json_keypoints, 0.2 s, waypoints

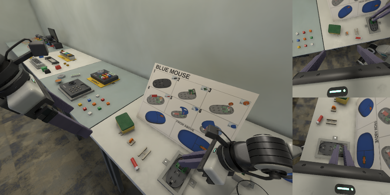R 396 -129 874, 36 42 -83, 76 -65 0, 17. L 416 223 1054, 31 -29 -91, -68 -73 0, 128. Base. Camera 157 3 1329, 81 3 -59, 3 -100 0
{"right": {"points": [352.7, -180.1, 973.6, 381.8, -117.4, 873.8, 409.6, -141.2, 873.7]}, "left": {"points": [379.1, 257.6, 1162.7, 365.8, 169.1, 1053.8, 466.7, 277.4, 1054.1]}, "base": [0.0, 0.0, 0.000]}

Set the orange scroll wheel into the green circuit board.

{"right": {"points": [352.6, -180.1, 980.6, 379.1, -115.2, 880.8, 412.2, -143.4, 880.7]}, "base": [0.0, 0.1, 0.000]}
